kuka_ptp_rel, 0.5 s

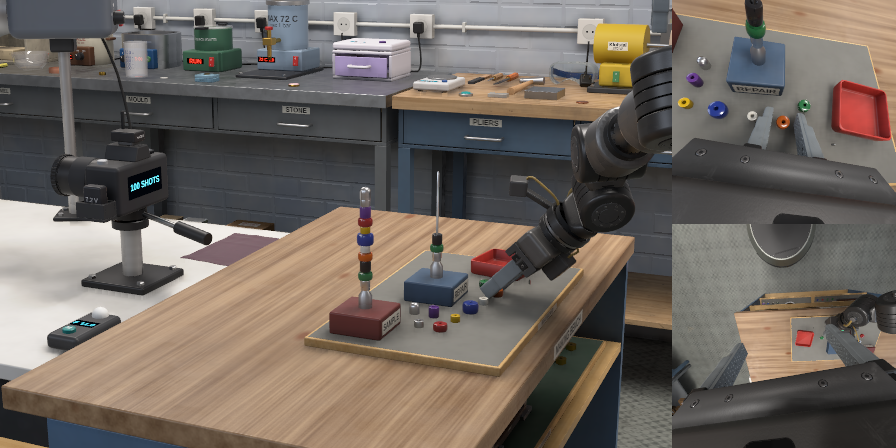R joints 161 1 -141 102 -26 60 -166, 450 -81 386, 0 0 -100, 0 100 0, 110. L joints 89 22 -115 99 -35 -40 -46, 650 94 30, 67 -23 -71, -32 -95 0, 31. Torso joints 755. Camera 486 1609 517, 25 -94 -25, -97 -25 -1

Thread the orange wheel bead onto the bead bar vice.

R: PTP_REL {A1 -0.05, A2 -0.07, A3 0.00, A4 -0.10, A5 0.00, A6 0.04, A7 0.00}
L: PTP_REL {A1 -0.07, A2 0.01, A3 -0.02, A4 -0.12, A5 0.15, A6 0.06, A7 -0.14}
L: GRIP(9.8)
